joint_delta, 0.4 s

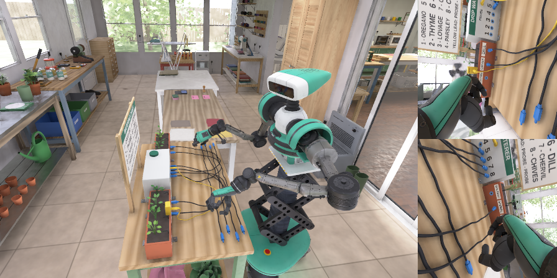R joints 7 18 -3 126 -1 -76 -21, 499 -289 61, 24 -49 -83, 93 37 6, 12, tips 18 28 107, 18 67 107, 6 44 74, -10 40 66, -22 39 60. L joints 54 86 -62 129 28 -55 23, 492 353 106, 31 52 -80, -88 48 -2, 12, tips 17 -27 107, 17 -67 108, 6 -43 74, -10 -40 66, -21 -39 59. Torso joints 237. Base. Camera 640 1030 864, -14 -86 -49, -99 14 3

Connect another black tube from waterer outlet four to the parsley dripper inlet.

R500478494490358400576499t500500500m500500500r500500500l500500500 L435462464484364363707500t500500499i500500500m500500500r500500500l500500500 B500500500
